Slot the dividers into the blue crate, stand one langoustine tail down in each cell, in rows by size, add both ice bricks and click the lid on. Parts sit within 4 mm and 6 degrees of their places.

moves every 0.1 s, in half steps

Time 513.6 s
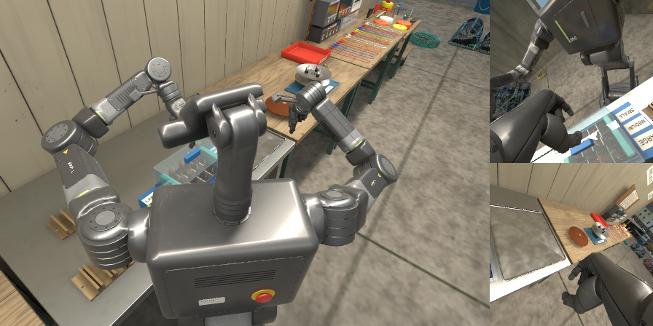C543 R556660471500600500503500600014t515527624i515567625m506544574r490540566l479539559e609647401 L464647425500600501419499558020t515478624i515428625m506457574r490460566l479461559e398627392

L498490487
hold
hold
hold
hold
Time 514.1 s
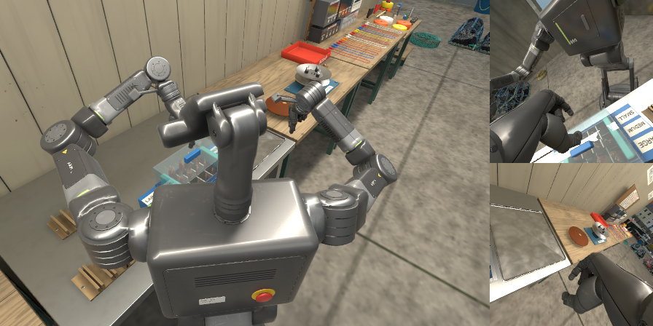C543 R556660471500600500503500600014t515527624i515567625m506544574r490540566l479539559e609647401 L464647425500600500419500558020t515478624i515428625m506457574r490460566l479461559e397627391

hold
hold
hold
hold
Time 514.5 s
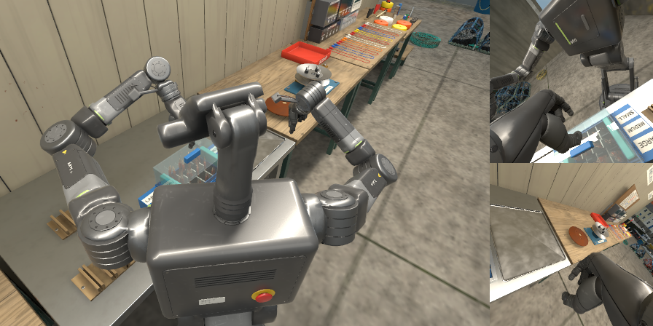C543 R556660471500600500503500600014t515527624i515567625m506544574r490540566l479539559e609647401 L464647425500600500419500558020t515478624i515428625m506457574r490460566l479461559e397627391

hold
hold
hold
